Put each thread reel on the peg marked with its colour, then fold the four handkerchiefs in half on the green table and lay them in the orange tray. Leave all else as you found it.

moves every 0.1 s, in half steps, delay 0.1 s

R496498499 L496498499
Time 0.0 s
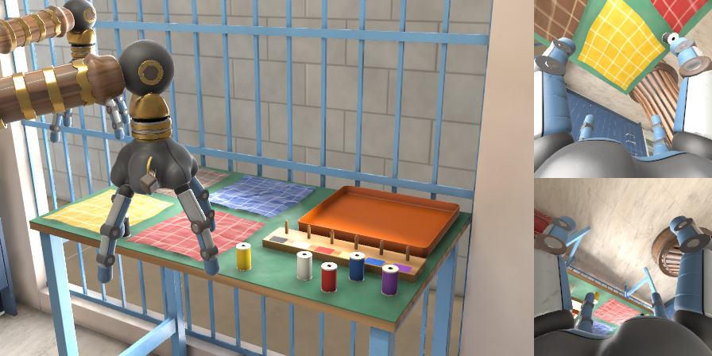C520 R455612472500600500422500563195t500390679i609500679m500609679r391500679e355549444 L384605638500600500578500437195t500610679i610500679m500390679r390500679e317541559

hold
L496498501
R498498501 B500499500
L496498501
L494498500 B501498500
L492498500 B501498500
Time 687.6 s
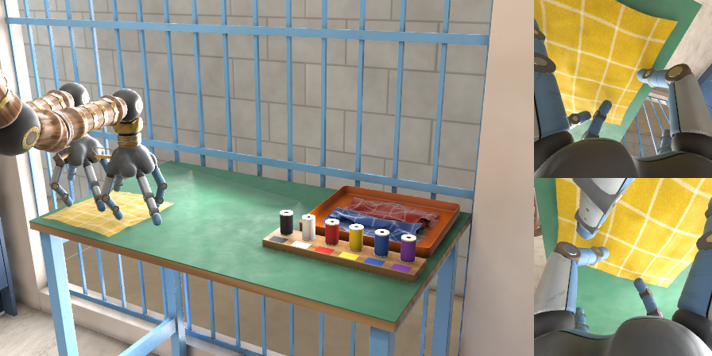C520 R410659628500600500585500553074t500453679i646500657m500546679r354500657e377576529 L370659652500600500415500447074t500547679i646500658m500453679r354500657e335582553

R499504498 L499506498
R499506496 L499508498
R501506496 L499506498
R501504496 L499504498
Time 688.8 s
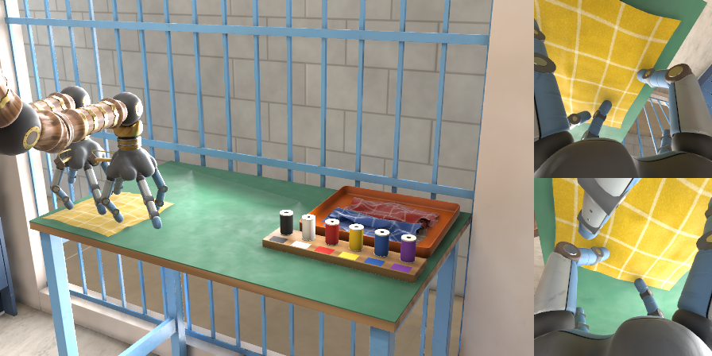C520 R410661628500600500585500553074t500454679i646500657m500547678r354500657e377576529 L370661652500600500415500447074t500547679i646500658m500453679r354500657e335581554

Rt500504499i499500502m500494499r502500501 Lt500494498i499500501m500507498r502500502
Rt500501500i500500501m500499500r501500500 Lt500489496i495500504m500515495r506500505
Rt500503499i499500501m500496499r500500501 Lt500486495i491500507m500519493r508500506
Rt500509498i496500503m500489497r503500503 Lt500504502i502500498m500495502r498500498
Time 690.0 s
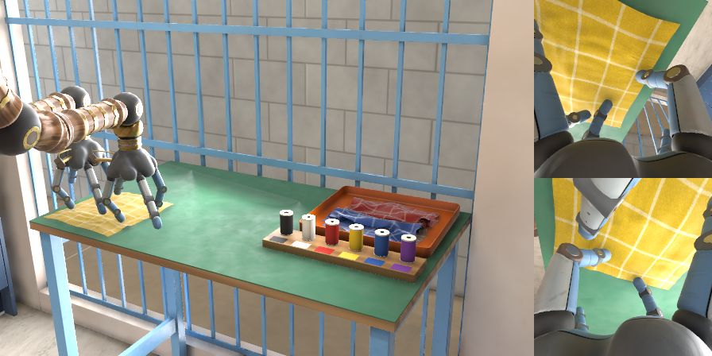C520 R410661628500600500585500553067t500457678i646500658m500544678r354500657e377576529 L370661653500600500415500447070t500545679i646500658m500455679r355500658e335581554

Rt500496501m499504501
Rt500496501
Rt500499500m500499500 Lt500499500m500502500
R497502497t500507498i497500503m500490497r504500503 L497502497t500492497i497500503m500512496r503500503
Rt500514495i492500506m500479492r507500506 L495502497t500484494i492500506m500523491r506500505
R497502497t500522491m500469486r508500506 L498502499t500476490m500532485r508500506
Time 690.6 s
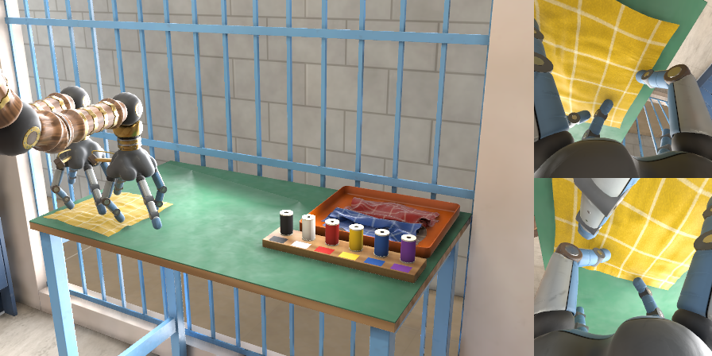C520 R410662628500600500585500553053t500463676i643500660m500535676r358500660e377576529 L370662652500600500415500447052t500538676i643500660m500466675r357500660e335581554

Rt500519492i492500506m500474488r508500506 Lt500481492i492500506m500525488r508500506
Rt500489506i507500495m500515508r495500496 Lt500511506i507500494m500483508r494500495
Rt500484509i508500494m500523512r493500495 Lt500516509m500476513r492500494
Ri507500494m500521510r493500494
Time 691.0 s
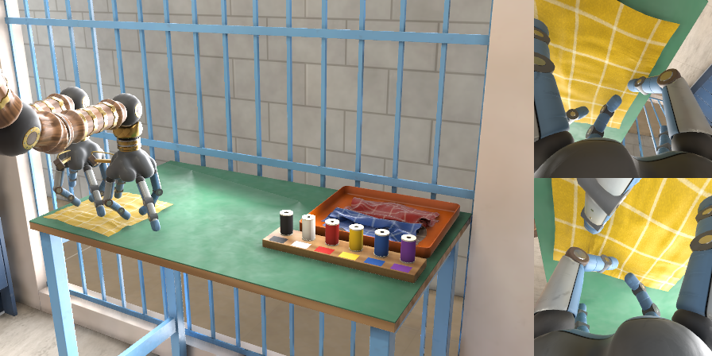C520 R410662628500600500585500553044t500468676i644500659m500531676r358500660e377576529 L370662653500600500415500447045t500533676i643500660m500469676r357500660e335581554

Rr496500497 Lt500505502
Rt500485504m500502501 Lt500513503m500499500
Rt500466504i501500499m500481498r503500503 Lt500548503i497500503m500517495r503500503
Rt500490497i497500503m500450491r507500506 Lt500508497i494500505m500551490r507500506
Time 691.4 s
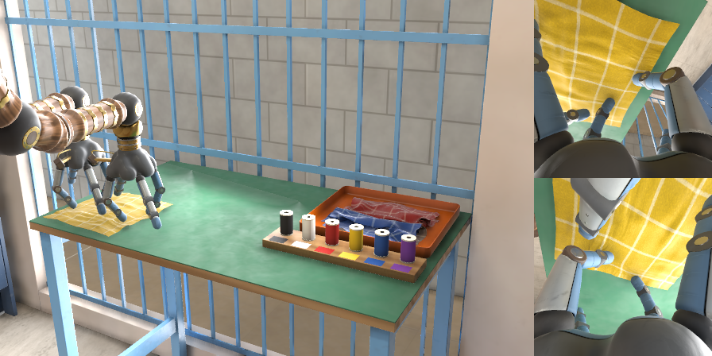C520 R410661628500600500585500553057t500456679i642500661m500533678r354500658e377576529 L370661653500600500415500447060t500547679i645500658m500466677r355500658e335581554

Rt500495497i493500506m500449491r508500507 Lt500494499i501500499m500511506r499500499
Rt500501497i491500507m500467492r508500506 Lt500486499m500482502r497500497
Rt500511502i506500494m500516507r495500495 Lt500482500m500473501
Rt500514503i507500494m500547506r492500493 Lt500488500m500472500
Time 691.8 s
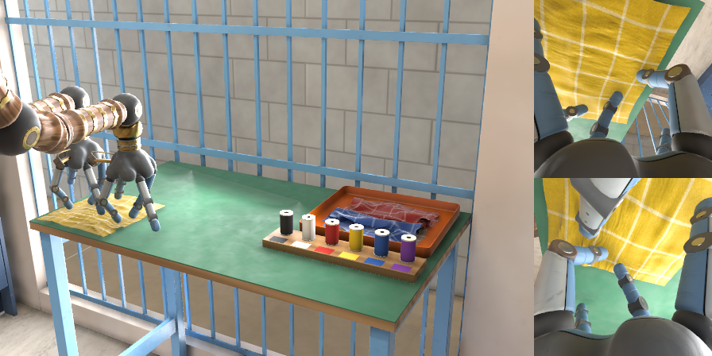C520 R410662628500600500585500553021t500452677i636500666m500492674r362500664e377576529 L369661652500600500415499447051t500544679i645500658m500474678r355500658e335581554

Rt500515502i509500493m500544505 L501498498500500500500t500487499m500486500
Rt500512500i505500496m500532500 Lt500491499m500495500
Rt500510499m500517500 L500500500t500499500m500501501
Rm500506500 Lt500504500
